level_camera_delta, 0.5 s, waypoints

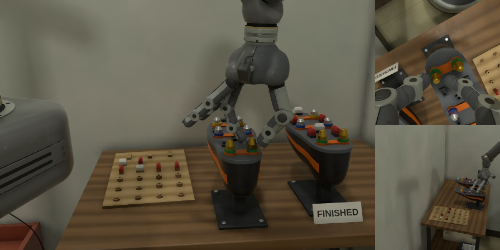R 118 238 690, -6 100 3, -88 -6 46, 21, tips 0 -23 176, 30 124 157, 0 21 178, -30 123 159. Base. Camera 427, -1 30 95, 100 3 0

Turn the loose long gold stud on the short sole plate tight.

R501503499500393500488t500506500i500500500m500495500r500503497 B500500500
